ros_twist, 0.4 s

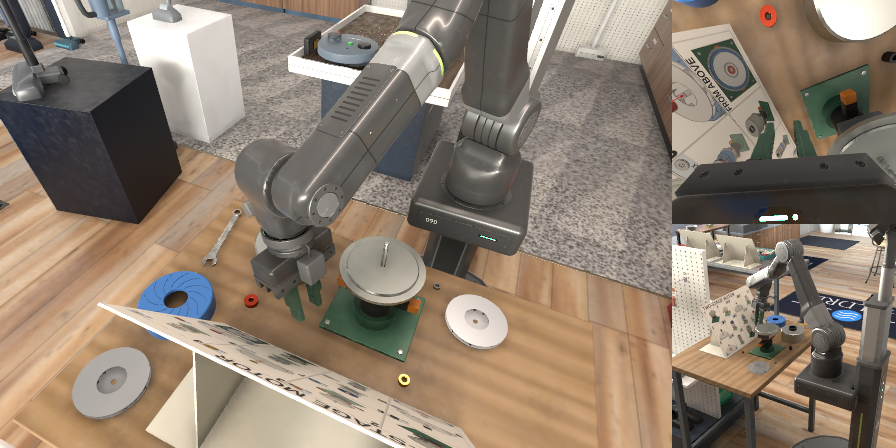R 571 -195 120, 6 20 -98, -95 32 0, 27. Base. Camera 870 -35 614, -67 -26 -69, -40 92 4

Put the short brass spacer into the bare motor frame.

twist: {linear: {x: 0.058, y: 0.234, z: -0.022}, angular: {x: -0.25, y: 0.12, z: -0.63}}
gripper: {position: 0.038}
cmd_vel: {linear: {x: 0.000, y: 0.000}, angular: {z: 0.000}}
